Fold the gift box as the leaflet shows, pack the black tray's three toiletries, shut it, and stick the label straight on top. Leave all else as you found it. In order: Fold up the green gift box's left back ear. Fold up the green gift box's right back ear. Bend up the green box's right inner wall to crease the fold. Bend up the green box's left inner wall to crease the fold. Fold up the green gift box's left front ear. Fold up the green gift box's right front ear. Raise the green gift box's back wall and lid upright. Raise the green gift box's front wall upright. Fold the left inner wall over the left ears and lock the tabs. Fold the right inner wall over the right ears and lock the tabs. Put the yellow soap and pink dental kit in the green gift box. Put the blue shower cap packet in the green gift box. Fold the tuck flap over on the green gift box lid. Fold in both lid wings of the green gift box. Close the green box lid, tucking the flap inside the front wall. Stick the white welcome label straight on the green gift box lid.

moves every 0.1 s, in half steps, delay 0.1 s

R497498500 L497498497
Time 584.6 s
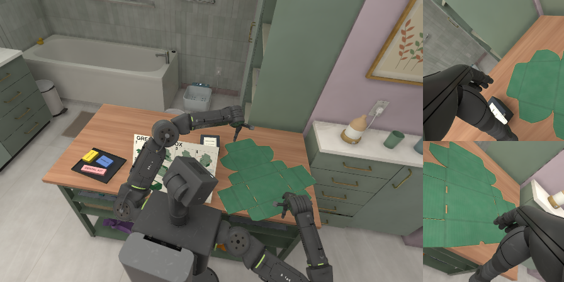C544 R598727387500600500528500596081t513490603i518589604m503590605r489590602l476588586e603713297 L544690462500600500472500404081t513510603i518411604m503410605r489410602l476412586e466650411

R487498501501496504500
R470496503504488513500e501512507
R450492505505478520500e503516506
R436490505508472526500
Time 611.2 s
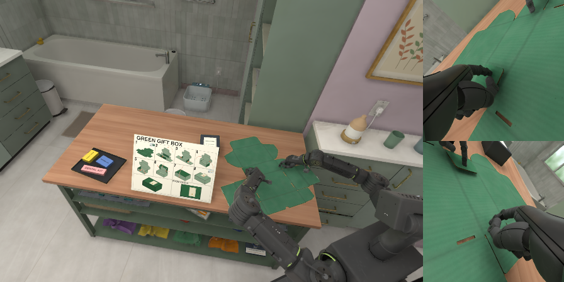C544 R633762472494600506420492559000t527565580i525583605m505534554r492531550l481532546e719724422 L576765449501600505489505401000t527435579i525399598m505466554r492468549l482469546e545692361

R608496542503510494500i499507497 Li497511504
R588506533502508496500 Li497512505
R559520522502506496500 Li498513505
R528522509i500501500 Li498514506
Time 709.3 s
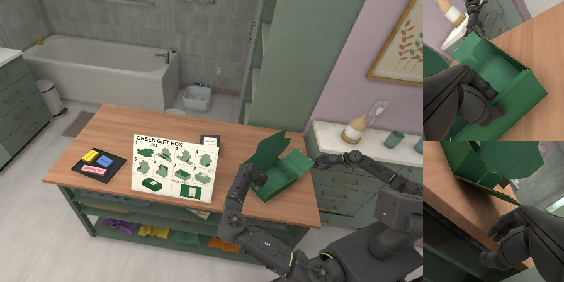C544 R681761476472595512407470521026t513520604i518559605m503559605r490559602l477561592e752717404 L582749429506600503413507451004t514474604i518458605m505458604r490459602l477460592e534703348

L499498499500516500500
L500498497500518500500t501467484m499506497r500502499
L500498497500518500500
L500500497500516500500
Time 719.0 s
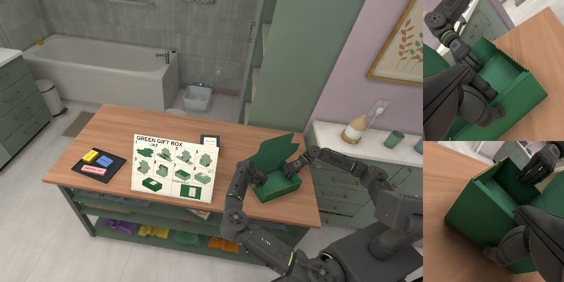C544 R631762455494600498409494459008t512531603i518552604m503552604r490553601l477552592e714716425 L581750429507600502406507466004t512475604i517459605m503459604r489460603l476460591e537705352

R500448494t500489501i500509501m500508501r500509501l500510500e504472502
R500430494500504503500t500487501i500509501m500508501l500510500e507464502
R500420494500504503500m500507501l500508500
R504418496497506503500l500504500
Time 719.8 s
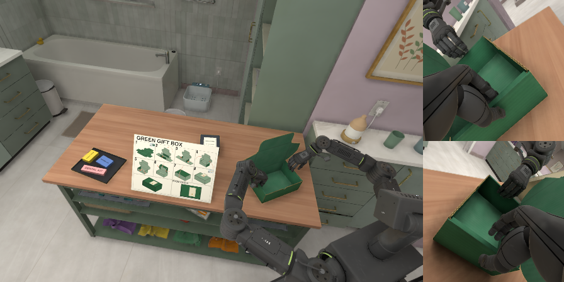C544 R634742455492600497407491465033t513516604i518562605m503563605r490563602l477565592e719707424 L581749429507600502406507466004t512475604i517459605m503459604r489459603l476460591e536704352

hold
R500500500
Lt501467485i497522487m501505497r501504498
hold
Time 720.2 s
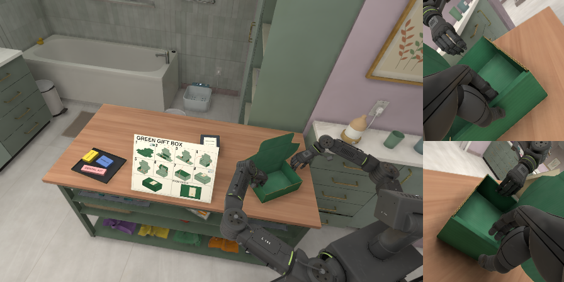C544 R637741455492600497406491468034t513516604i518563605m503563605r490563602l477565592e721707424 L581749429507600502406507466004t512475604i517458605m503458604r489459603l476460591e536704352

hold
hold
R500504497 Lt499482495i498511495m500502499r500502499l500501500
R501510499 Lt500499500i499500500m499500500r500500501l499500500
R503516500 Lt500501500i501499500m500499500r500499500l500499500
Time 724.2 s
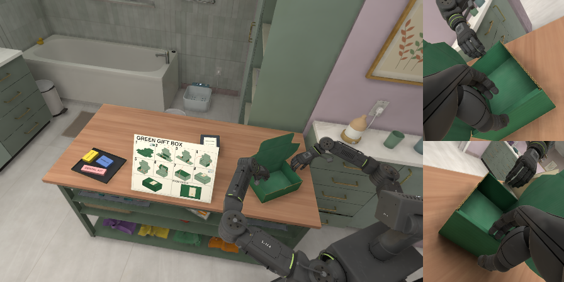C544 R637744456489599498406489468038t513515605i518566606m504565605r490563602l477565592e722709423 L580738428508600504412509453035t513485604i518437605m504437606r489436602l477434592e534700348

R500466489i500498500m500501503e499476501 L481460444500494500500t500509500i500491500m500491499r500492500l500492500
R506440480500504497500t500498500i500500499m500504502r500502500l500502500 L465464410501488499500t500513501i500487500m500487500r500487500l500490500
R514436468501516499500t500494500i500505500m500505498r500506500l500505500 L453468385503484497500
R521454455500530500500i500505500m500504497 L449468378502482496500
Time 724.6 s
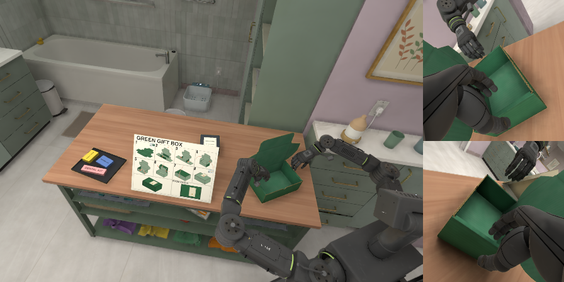C544 R637739455491600497406491468037t513515605i517564606m504565609r490564602l477565592e723706423 L577732421508600504414509450050t513492604i518429605m504429605r489429602l477427592e530696338

R527474453500540500500l500504500 L447470379500482497500t500502500l500497499
R528482454500544503500 L449472384500484497500
R528482454500544503500m500500499 L454476395499486499500
R527480453500544503500 L461478411499488499500
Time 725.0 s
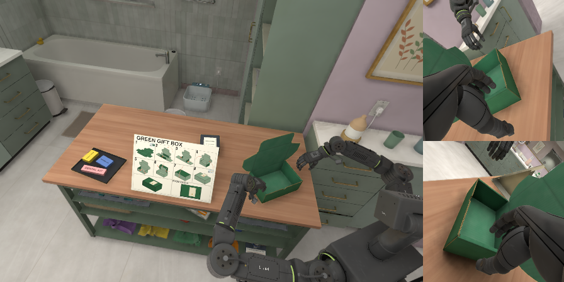C544 R642732447491600500401491490047t513509605i518569606m503569606r490569602l477571592e734702419 L568726399509599507420512441061t513498605i518424605m504424606r489423602l477422591e524698314

R527482453499542501500 L475486441499492499500
R527482453499542501500
R528482454499544501500e545484466
R528482454500544503500e538482467
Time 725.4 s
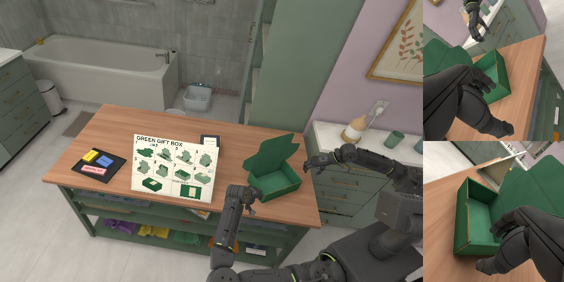C544 R646729439490599503402490517047t513509605i518569606m504569605r490569602l477571592e743700412 L562723387510599508424512437061t513498605i518424605m504424606r489423602l477422591e525699300

R527482453500544503500
R526482451500542503500
R523484457499538501500
R520486465499532501500
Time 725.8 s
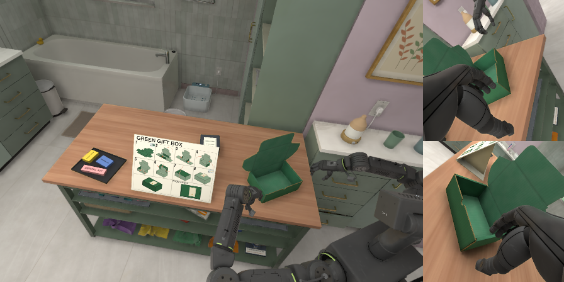C544 R651726431490599506411488543047t513509605i517569606m504569605r490569602l477571592e750698407 L562724387510599507424512437061t513498605i518424605m504424606r489423602l477422591e525700301

R513490479499522501500
hold
hold
hold
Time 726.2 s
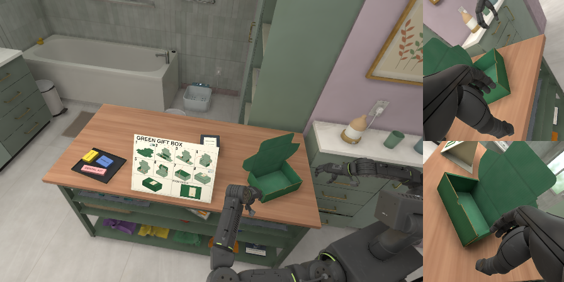C544 R654724426490599507419487557047t513509605i517569606m504569605r490569602l477571592e752697405 L562724387510599507423512437061t513498605i518424605m504424606r489423602l477422591e524700301

hold
hold
R503500497 L500498497
R503502497 L500498494
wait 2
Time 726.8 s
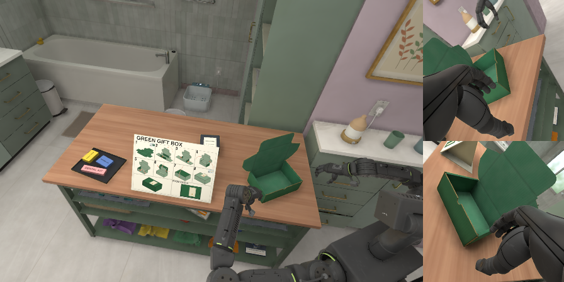C544 R654724426490599507419488557047t513509605i517569606m504569605r490569602l477571592e752697405 L562724387510599507424512437061t513498605i518424605m504424606r489423602l477422591e525700300

hold
hold
B500503499
B500509496
B501516493
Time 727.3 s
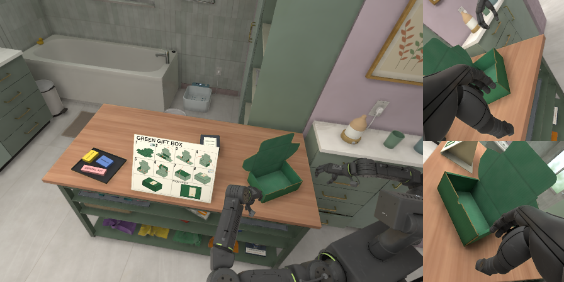C544 R654724426490599507419487557047t513509605i517569606m504569605r490569602l477571592e752697404 L562723387510599507423512437061t513498605i518424605m504424606r489423602l477422591e524700300

B501522490
L494500497 B501529487
B501535485
B502540483
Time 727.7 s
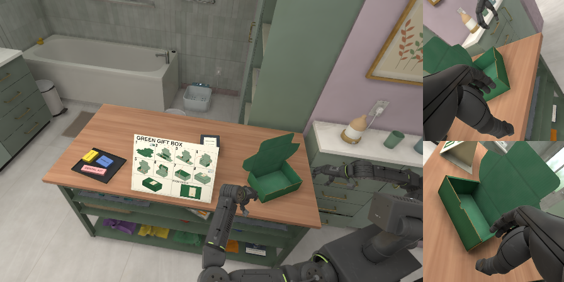C544 R649724423490599507420487559047t513509605i517569606m504569605r490569602l477571592e746697398 L556723386510599507422512439061t513498605i518424605m504424606r489423602l477422591e515700301

B503545480
B503550477
B503554475
B503558474
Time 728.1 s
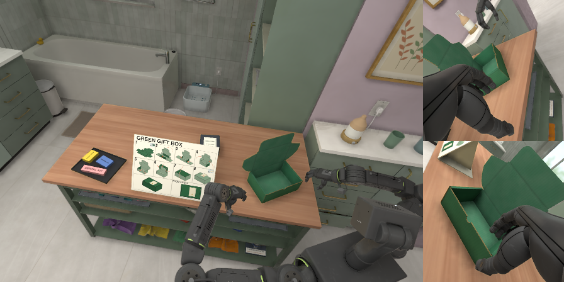C544 R637724417490599508424487564047t513509605i517569606m504569605r490569602l477571592e732697386 L542723386510599506418512444061t513498605i518424605m504424606r489423602l477422591e496700303

B504562473
B504566471
B504568470
B504570469
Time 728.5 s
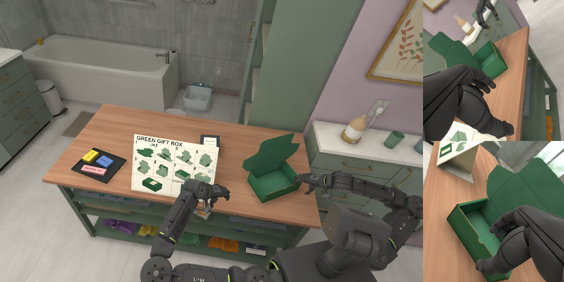C544 R620724409491599509430487570047t513509605i517569606m504569605r490569602l477571592e712697371 L523723386511599506414512451061t513498605i518424605m504424605r489423602l477422591e470700308

B504571468
B504572468
B505572468
B505572468
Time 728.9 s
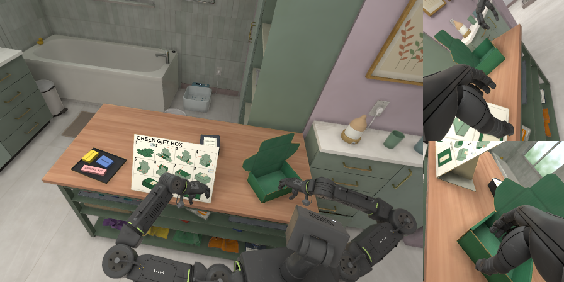C544 R600724402492599510437487577047t513509605i517569606m504569605r490569602l477571592e688697355 L500723389511599504409512460061t513498605i518424605m504424605r489423602l477422591e441700316

B504571468
B504570469
B504567470
B504565472
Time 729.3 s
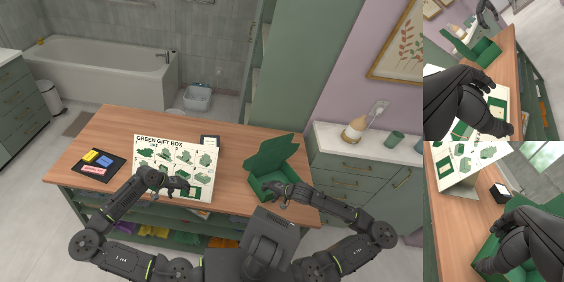C544 R579724398493599510445488582047t513509605i517569606m504569605r490569602l477571592e662697342 L479724394512599503406512468061t513498605i518424605m504424606r489423602l477422591e413700327

B504562473
B503558474
B503553476
B502549478
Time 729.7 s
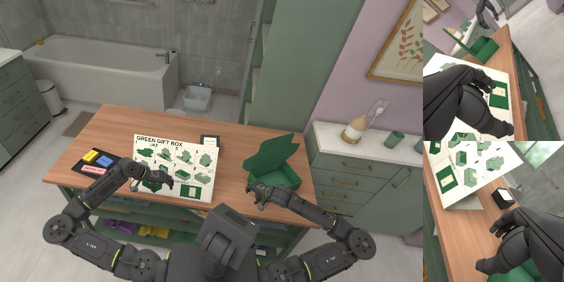C544 R560724395494599511452488587047t513509605i517569606m504569605r490569602l477571592e639697333 L460724400512599502404512477061t513498605i518424605m504424606r489423602l477422591e389700338

B502544480
B502538483
B502533486
B501527488
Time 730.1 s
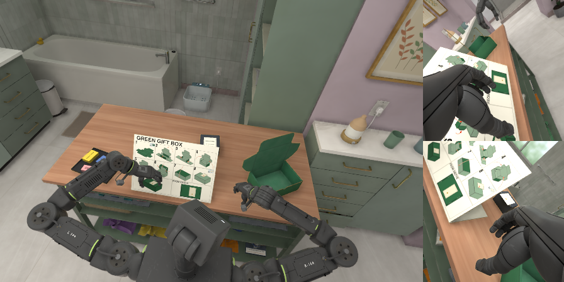C544 R546724394495599511457488589047t513509605i517569606m504569605r490569602l477571592e621697327 L447724405512599502402512482061t513498605i518424605m504424606r489423602l477422591e372700348

B501521491
B501514494
B500508496
hold
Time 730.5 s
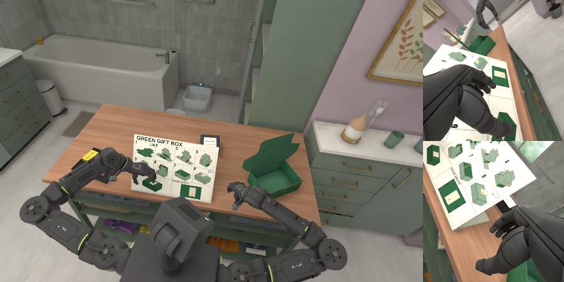C544 R540724394495599511460488591047t513509605i517569606m504569605r490569602l477571592e613697325 L440724408512599501402512485061t513498605i518424605m504424606r489423602l477422591e364700353

B499504498
B499510497
B498516494
B497522492
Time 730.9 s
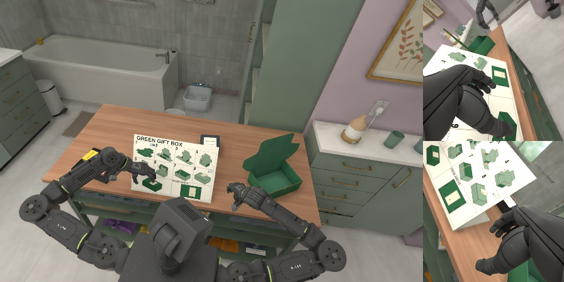C544 R539724394495599512460487591047t513509605i517569606m504569605r490569602l477571592e610697324 L440723408512599501402512486061t513498605i518424605m504424606r489423602l477422591e362700354

B496527490
B495532488
B494537486
B494542484
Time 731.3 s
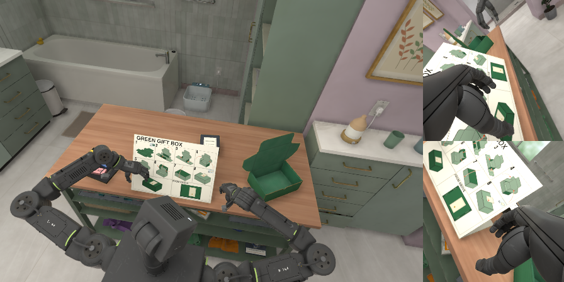C544 R530724392495599512463487592047t513509605i517569606m504569605r490569602l477571592e600697320 L431723409512599501401512489061t513498605i518424605m504424605r489423602l477422591e352700358

B494546483
B493551481
B492555480
B492558478
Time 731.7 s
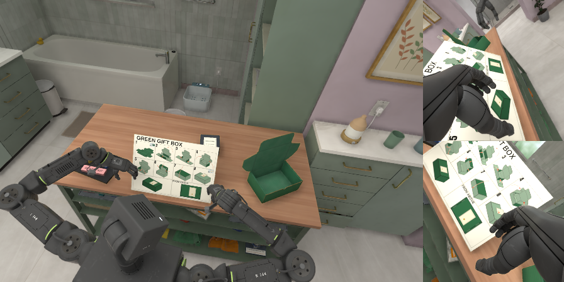C544 R515724390496599512468487594047t513509605i517569606m504569605r490569602l477571592e581697314 L417723412512599500401512494061t513498605i518424605m504424606r489423602l477422591e335700365

B492561477
B491564476
B491567475
B491569474
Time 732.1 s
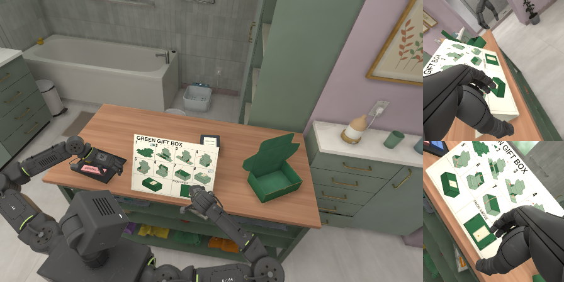C544 R494724388497599512475487596047t513509605i517569606m504569605r490569602l477571592e555697308 L398723417512599499401512501061t513498605i518424605m504424606r489423602l477422591e314700375

B491571474
B490572474
B490573473
B490573472
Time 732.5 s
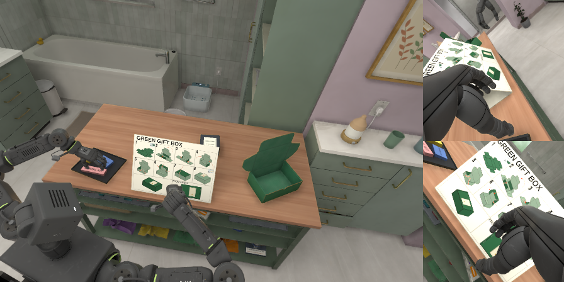C544 R470724388498599512482487598047t513509605i517569606m504569605r490569602l477571592e524697303 L377723424512599498401512509061t513498605i518424605m504424606r489423602l477422591e289700389

B491572472
B491572473
B491571474
B490570474
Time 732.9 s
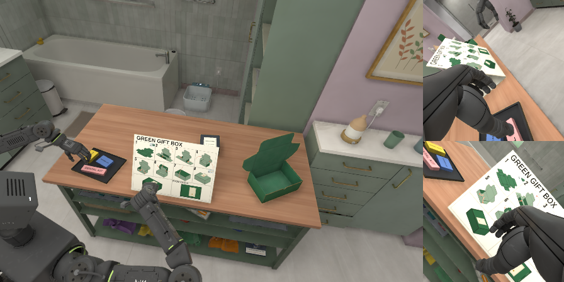C544 R445724389499599512491487599047t513509605i517569606m504569605r490569602l477571592e492697301 L356723434512599497402512517061t513498605i518424605m504424606r489423602l477422591e266700406

B491568475
B491566476
B491563476
B492560477
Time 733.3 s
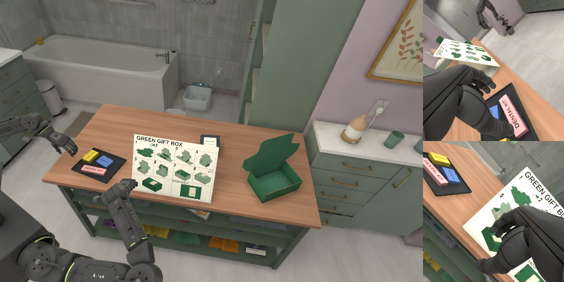C544 R422724393500599513498487599047t513509605i517569606m504569605r490569602l477571592e462697301 L336723444512599496404512525061t513498605i518424605m504424606r489423602l477422591e244700424

B493556479
B493552481
B493548482
B493544483
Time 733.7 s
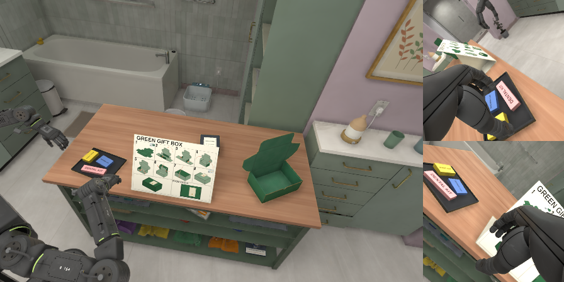C544 R403724397501599512505488599047t513509605i517569606m504569605r490569602l477571592e438697303 L321724454511599496406512531061t513498605i518424605m504424605r489423602l477422591e228700439

B494540485
B495535487
B496529489
B497524491
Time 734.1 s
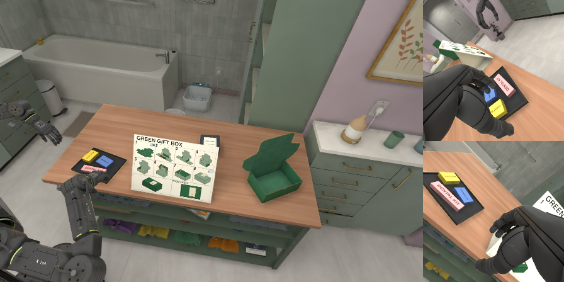C544 R390724401501599512509488599047t513509605i517569606m504569605r490569602l477571592e420697305 L310723461511599495407512535061t513498605i518424605m504424606r489423602l477422591e217700451

B497518493
B498513495
B499507497
hold
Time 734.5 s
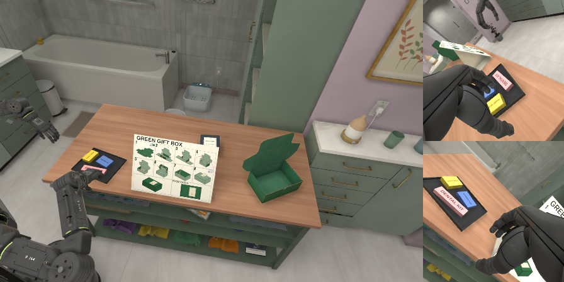C544 R384724403502599512512488599047t513509605i517569606m504569605r490569602l477571592e411697306 L306724465511599495408512537061t513498605i518424605m504424606r489423602l477422591e212700457

hold
hold
hold
hold
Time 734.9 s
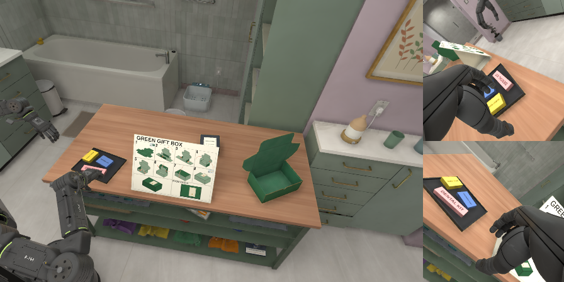C544 R384724403501599512512488599047t513509605i517569606m504569605r490569602l477571592e411697306 L306723465511599495408512538061t513498605i518424605m504424606r489423602l477422591e212700458

hold
hold
hold
L524508502
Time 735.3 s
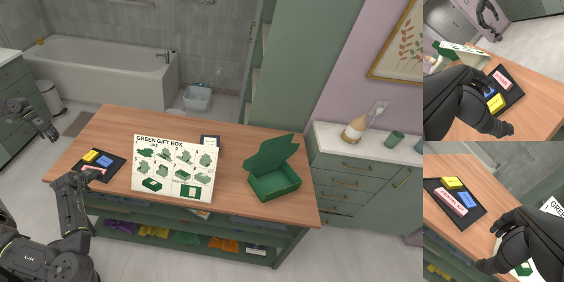C544 R384724403502599512512488599047t513509605i517569606m504569605r490569602l477571592e411697306 L306723465511599495408512538061t513498605i518424605m504424606r489423602l477422591e212700458

L552516509500500497500
L579524514499500496500
L594528516
L603532516499498496500
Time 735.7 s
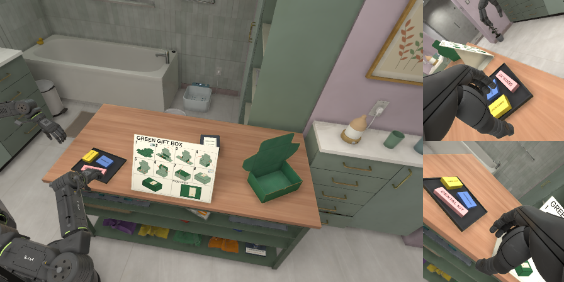C544 R384724403502599512512488599047t513509605i517569606m504569605r490569602l477571592e411697306 L316727467512599494408514538061t513498605i518424605m504424605r489423602l477422591e218699461

L603534516499498493500
L601538518e588502530
L597544516
L580560513503500500500
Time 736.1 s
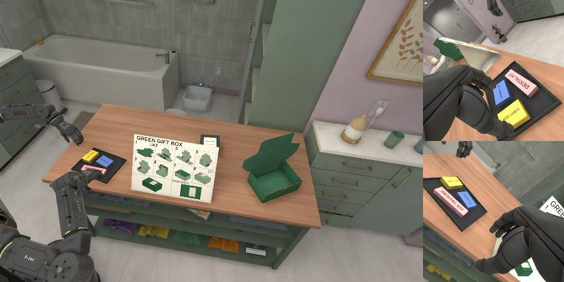C544 R384724403502599512512488599047t513509605i517569606m504569605r490569602l477571592e411697306 L334733471515599493409516537061t513498605i518424605m504424605r489423602l477422591e233700468

L559576508504500504500
L531582504505500509500
L511572500505498509500
L501544499505498506500
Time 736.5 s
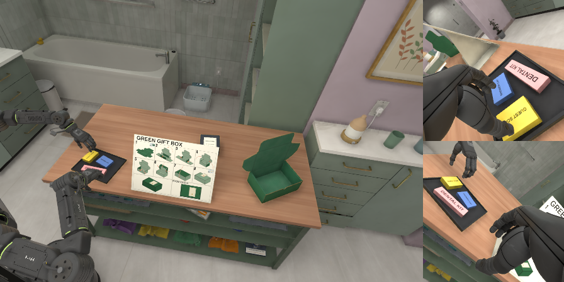C544 R384724403502599512512488599047t513509605i518569606m504569605r490569602l477571592e411697306 L344747472511599495408512537061t513498605i518424605m504424605r489423602l477422591e246703471

hold
hold
L499500499
hold
L499502499
